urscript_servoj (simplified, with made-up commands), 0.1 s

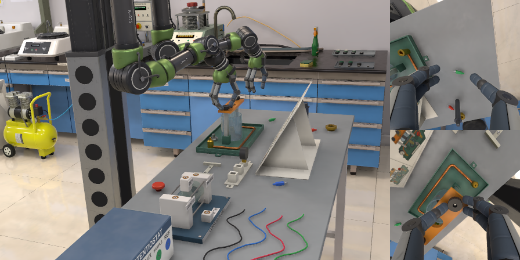R joints -56 -7 110 -15 -66 -157, 328 99 164, 0 1 -100, -83 -56 -1, 26, tips 0 -21 145, 12 22 146, -12 22 146. L joints 26 -6 107 -20 -66 -148, 428 431 149, 0 0 -100, 57 82 0, 56, tips 0 37 145, 12 -36 147, -12 -37 146. Torso joints 735. Base. Camera 540 -1615 651, -18 93 -32, 98 17 -5
right: servoj([-0.9753, -0.1183, 1.9209, -0.2620, -1.1457, -2.7353])
right: rq_move(203)
right: set_thumb([0.000, -0.021, 0.145])
right: set_index([0.012, 0.022, 0.146])
right: set_middle([-0.012, 0.022, 0.146])
left: servoj([0.4559, -0.1044, 1.8645, -0.3540, -1.1517, -2.5908])
left: rq_move(141)
left: set_thumb([0.000, 0.037, 0.145])
left: set_index([0.012, -0.036, 0.147])
left: set_middle([-0.012, -0.037, 0.146])
set_torso([0.735])
set_base([0.000, 0.000, 0.0000])

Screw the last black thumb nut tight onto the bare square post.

right: servoj([-0.9753, -0.1198, 1.9212, -0.2639, -1.1460, -2.7352])
right: rq_move(199)
right: set_thumb([0.000, -0.023, 0.145])
right: set_index([0.012, 0.024, 0.146])
right: set_middle([-0.012, 0.019, 0.147])
left: servoj([0.4561, -0.1053, 1.8657, -0.3539, -1.1517, -2.5911])
left: set_thumb([0.000, 0.037, 0.146])
